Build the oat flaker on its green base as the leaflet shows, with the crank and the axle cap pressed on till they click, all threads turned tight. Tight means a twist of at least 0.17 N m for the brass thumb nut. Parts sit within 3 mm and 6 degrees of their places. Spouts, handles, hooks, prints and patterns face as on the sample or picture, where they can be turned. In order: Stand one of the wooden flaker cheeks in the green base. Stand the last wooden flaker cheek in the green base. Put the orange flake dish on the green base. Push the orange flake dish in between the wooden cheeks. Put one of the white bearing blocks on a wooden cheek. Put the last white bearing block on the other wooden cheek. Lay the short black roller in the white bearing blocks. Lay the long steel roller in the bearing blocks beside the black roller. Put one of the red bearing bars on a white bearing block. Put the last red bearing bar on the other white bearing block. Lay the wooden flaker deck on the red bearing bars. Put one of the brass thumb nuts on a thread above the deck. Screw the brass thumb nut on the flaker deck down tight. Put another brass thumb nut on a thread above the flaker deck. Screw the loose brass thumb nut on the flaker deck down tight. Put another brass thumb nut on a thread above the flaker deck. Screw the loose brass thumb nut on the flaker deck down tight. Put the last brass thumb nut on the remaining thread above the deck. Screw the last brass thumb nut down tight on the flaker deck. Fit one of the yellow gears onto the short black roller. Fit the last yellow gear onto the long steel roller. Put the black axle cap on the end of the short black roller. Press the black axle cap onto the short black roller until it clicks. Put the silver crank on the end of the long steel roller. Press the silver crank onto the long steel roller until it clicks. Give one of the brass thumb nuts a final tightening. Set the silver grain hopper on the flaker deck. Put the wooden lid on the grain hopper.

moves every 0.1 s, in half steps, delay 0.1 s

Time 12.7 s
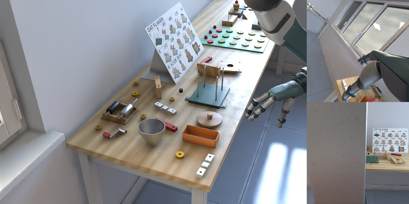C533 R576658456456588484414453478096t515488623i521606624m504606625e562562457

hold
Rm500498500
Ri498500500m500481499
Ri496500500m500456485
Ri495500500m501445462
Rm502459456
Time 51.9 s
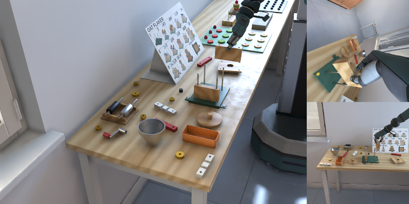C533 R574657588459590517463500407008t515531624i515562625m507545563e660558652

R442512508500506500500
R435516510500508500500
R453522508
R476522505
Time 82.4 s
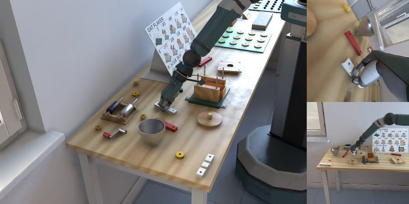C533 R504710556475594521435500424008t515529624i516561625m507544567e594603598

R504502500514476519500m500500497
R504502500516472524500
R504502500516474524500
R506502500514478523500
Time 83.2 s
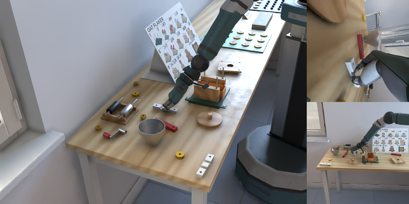C533 R504710556447581525458500409008t515529624i516561626m507544563e595600597

R500450504
R503428523498504499500
R509422545499508497500
R513426566497512497500
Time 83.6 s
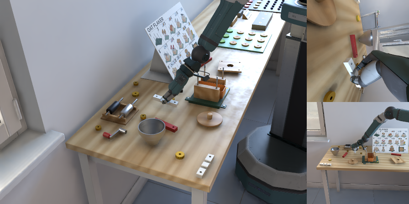C533 R505699559447581526456500410008t515530624i516561626m507544563e596591598

R515436582498516495500
R518442592496518494500
R517444594496518494500
R516444596496518494500
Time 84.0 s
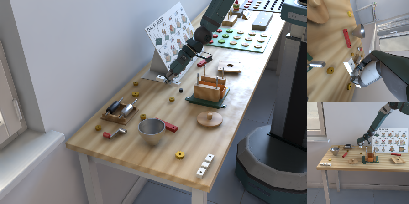C533 R509685576453583529446499416008t515530624i516561626m507544563e598573606

R516444596497520492500
R515446593497520492500
R515450589498518495500
R512462570499514497500
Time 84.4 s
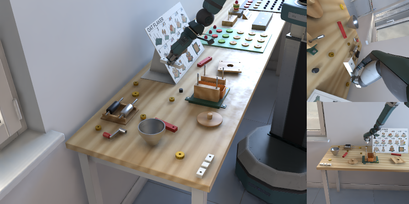C533 R513672597462586533433499425008t515530624i516561626m507544563e603556617

R508474549499510497500t502512497m500501499
R502486525
hold
hold
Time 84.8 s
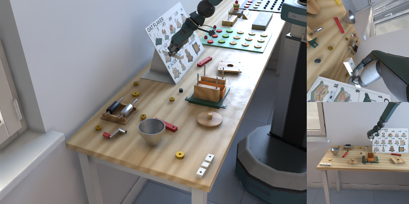C533 R515668604464587534430500428009t516530624i516561626m507545562e605552620

R499500502
B499500501
B492500509
B479500523
R504498502 B464499540
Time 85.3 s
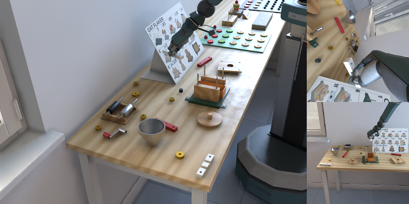C533 R515669603464587534431500428009t516530624i516561626m507545562e606552621

R507494503 B452498553
R504496500 B445497562
B442497564
B443497561
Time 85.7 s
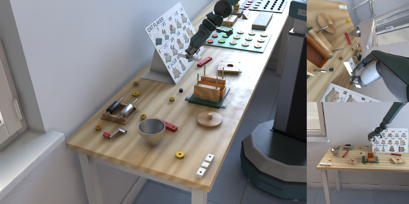C533 R536668593459587529442500418009t516530624i516561626m507545562e623552624

B449497555
B460498545
B474499528
R497504497 B488499511
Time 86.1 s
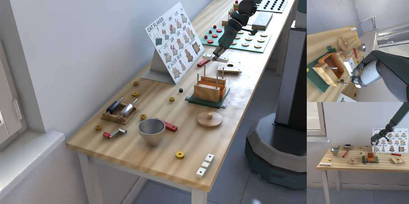C533 R562668587455587521457500410009t516530624i516561626m507545562e642552631

R496504500
hold
hold
hold
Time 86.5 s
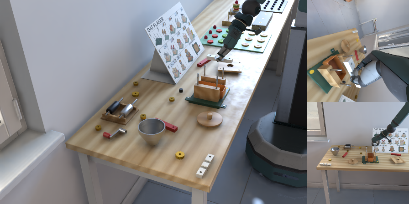C533 R564669587455587521458500409009t516530624i516561626m507545562e644552633

R483502480 B500500500
R462506456498498499500
R445510435
R439512429496498500500
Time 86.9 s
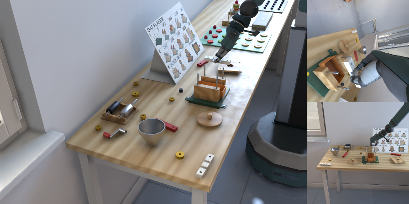C533 R560669582455587520459500409009t516530624i516561626m507545562e642556631

R452520443
R473524467
R489516485
hold
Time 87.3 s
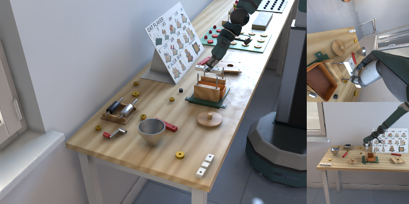C533 R550673571455587518460498409009t516530624i516561626m507545562e637568626

hold
hold
R500510500501500498500
R498518499502500496500
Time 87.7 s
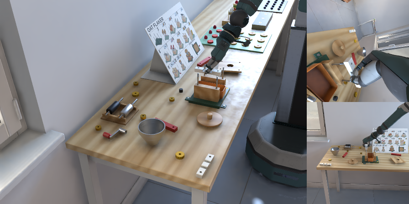C533 R550674570455587518460498409009t516530624i516561626m507545562e637569626

R498520499
R500518500
R500516500
R500514500
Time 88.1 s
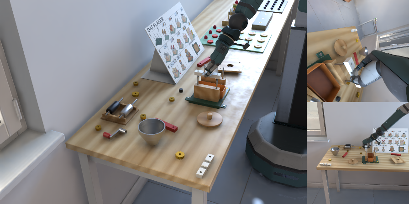C533 R549678570456588519459499409009t516530624i516561626m507545562e636572625

R502514501
R502514501
R501508503
R500502504
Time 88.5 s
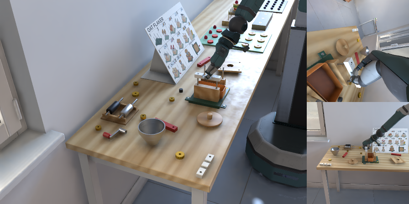C533 R550681570456588519459499409009t516530624i516561626m507545562e635574624

R497498501
R496498498
R500500496
R504500495
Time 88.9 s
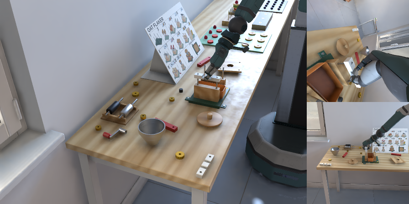C533 R549681570456588519459499409008t516530624i516562626m507545562e635574624

R503500499
R499502502
hold
hold
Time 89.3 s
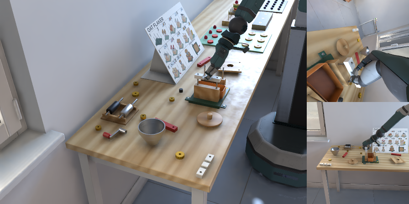C533 R549682570456588519459499409008t516530624i516562626m507545562e635574624

hold
R502524501
R502546501
R500546500
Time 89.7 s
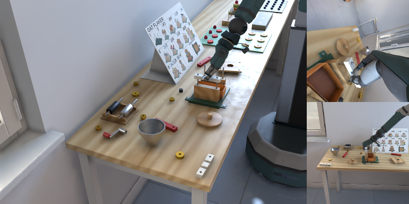C533 R550684570456588519459499409008t516530624i516562626m507545562e634576624

R500530500
R500514500499500502500
hold
hold
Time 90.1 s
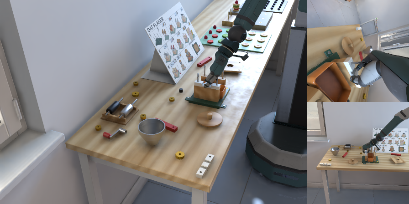C533 R549691570456588519460499409008t516530624i516562626m507545562e633581623

Rt501509498i501491498
Rt500503499i500497499
Rt500499500i500501500
Rt500497500i500503500
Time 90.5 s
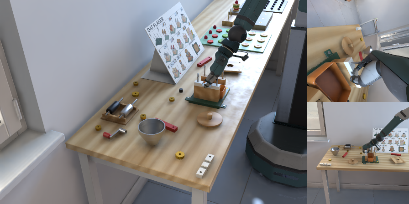C533 R550691570456588518460499409009t516530624i516562626m507545562e633581623

Rt500495500i500505500
Rt500494500i500507499m500499505
Rt500497500i500505500m500499506
Ri500502500m500500506
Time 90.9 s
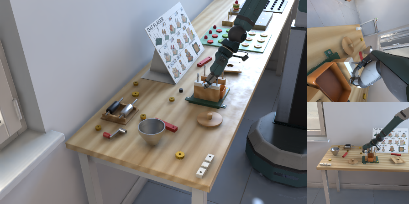C533 R550691570456588519460499409016t515525624i516567626m507545563e633581623

Rm500500506
Rm500500505
Rm500499504
Rm499500502
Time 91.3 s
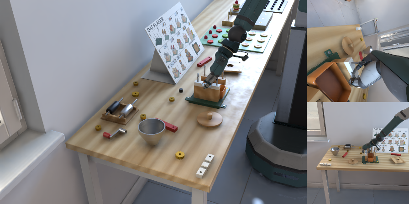C533 R550691570456588519460499409018t515524624i516570626m507544572e633581623

hold
R501496503t500498500i500502500m500500501
R501476507498502499500
R506454518497506497500t500499500
R515442546490518493500
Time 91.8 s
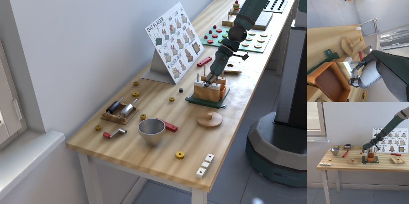C533 R550689571456588518459498409020t515523624i516571626m506543574e633579624

R526440572483528489500
R536448585479534487500
R542460590478536486500
R547474589478538486500
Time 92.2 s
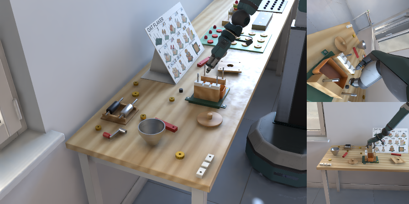C533 R555677584465592515443492418020t515522624i516572626m506543574e637563631

R550482588476538485500
R550486586475538487500
R551490585477538488500
R551494585477538488500
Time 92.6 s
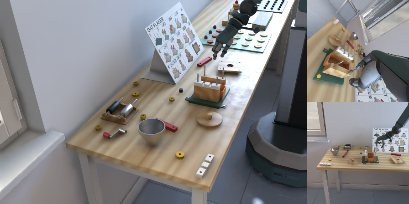C533 R567672601477597506422485439020t515522624i516572626m506543574e641550640

R552496583477538488500
R551496580476538490500
R549496579478538491500
R549496579478538491500
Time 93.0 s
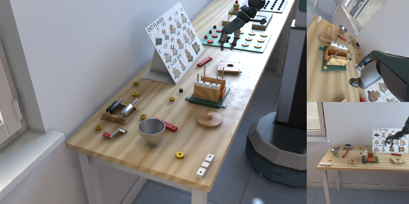C533 R579671618485599493407483467020t515522624i516572626m506543574e645543648

R550496577477538492500
R551496576477538492500
R548498570479534493500
R538498555484528496500
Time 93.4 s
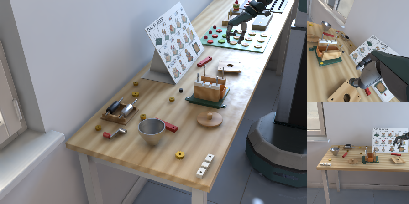C533 R590670634486597479401485497020t515522624i516572626m506543574e648539655

R524498536490518498500
R511500520496510498500
hold
hold
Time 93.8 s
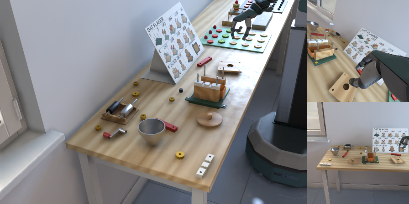C533 R596670642484595473402488513020t515522624i516572626m506543574e649537659

R500500500
R500500500500500500500
B503500500
B509500501
B515500502
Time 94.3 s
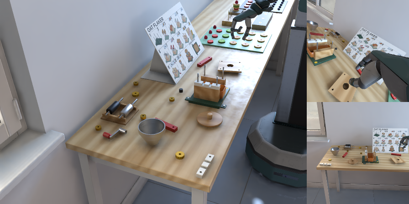C533 R596670642485595473402488514020t515522624i516572626m506543574e648537659

B521500502
B527500503
B533500504
B539500504
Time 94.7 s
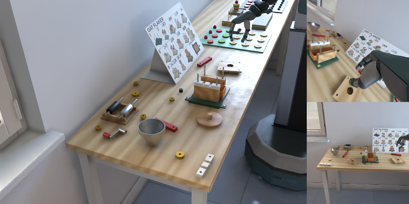C533 R592670634485595473402488513020t515522624i516572626m506543574e645537651

B544500504
B549500505
B553500506
B557501506
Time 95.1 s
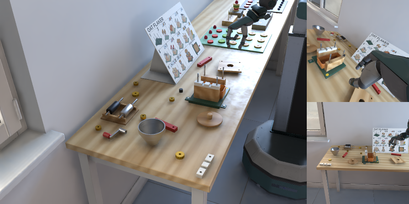C533 R585670615485595473401488512020t515522624i516572626m506543574e638537633

B561501506
B565500505
B568500505
B570501507
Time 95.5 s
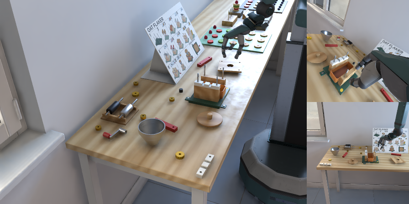C533 R575670589486595472401488510020t515522624i516572626m506543574e628537608

R501500498 B571501507
B573500505
B574500506
B574501508
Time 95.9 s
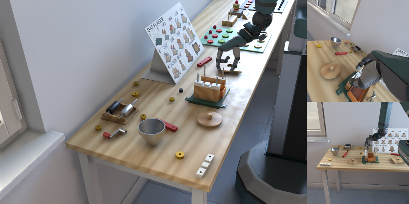C533 R565670559486595472401488508020t515522624i516572626m506543574e616537578

B574501508
B573500505
B571500505
B569501507
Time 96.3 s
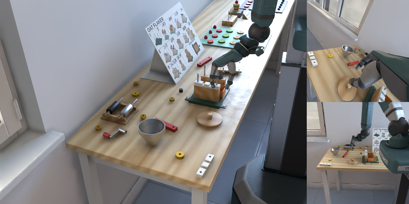C533 R554670526487595472401488506020t515522624i516572626m506543574e605537547

B567501507
B564500505
B561500504
B557500506
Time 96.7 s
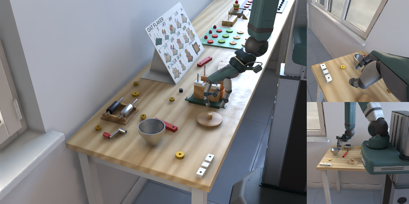C533 R545670497487595472401488504020t515522624i516572626m506543574e596537519

B553501506
B548500505
B543500503
B538500503
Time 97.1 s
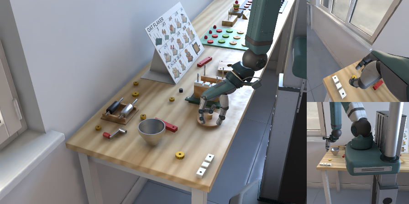C533 R538670473488595471401488503020t515522624i516572626m506543574e589537496

B533500504
B527500502
B520500502
B514500502
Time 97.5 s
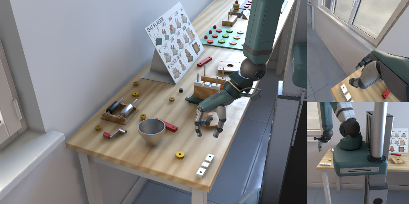C533 R534670458488595471401488502020t515522624i516572626m506543574e584537481

B508500501
hold
hold
hold
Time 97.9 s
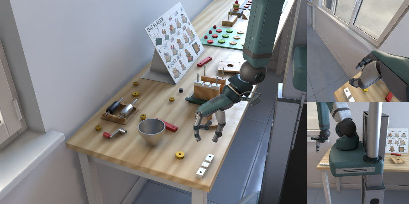C533 R533670454488595471401488501020t515522624i516572626m506543574e583537477

hold
hold
R502524512494508498500
R503550523488518497500
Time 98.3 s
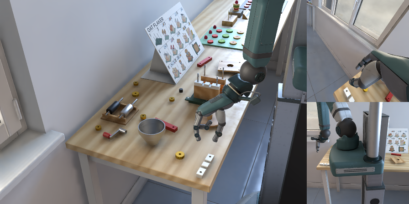C533 R533670454488595471401488502020t515522624i516572626m506543574e583537477

R503576534483528495500
R504592543478534495500
R506598548476536494500
R508592547478534495500
